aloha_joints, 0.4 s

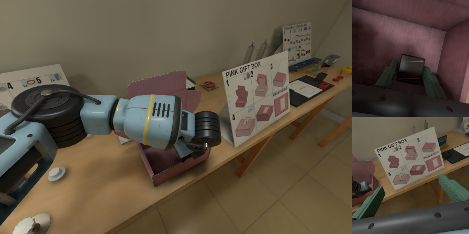R joints 20 57 73 137 -86 91 9, 349 -448 330, 88 23 -42, 26 -97 0, 110. L joints 120 1 -103 91 -108 88 122, 497 -34 26, 32 18 -93, 50 -87 0, 51. Torso joints 381. Base. Head 0 43. Camera 207 0 469, 73 0 -68, 0 -100 0
[2.088, 0.013, -1.802, 1.589, -1.883, 1.536, 2.137, 0.46, 0.345, 0.989, 1.272, 2.391, -1.493, 1.582, 0.154, 1.00, 0.381, 0.000, 0.000, 0.000, 0.001, 0.747]

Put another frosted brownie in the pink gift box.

[2.112, 0.019, -1.778, 1.601, -1.861, 1.558, 2.131, 0.53, 0.345, 0.989, 1.273, 2.392, -1.492, 1.582, 0.154, 1.00, 0.381, 0.000, 0.000, 0.000, -0.002, 0.747]
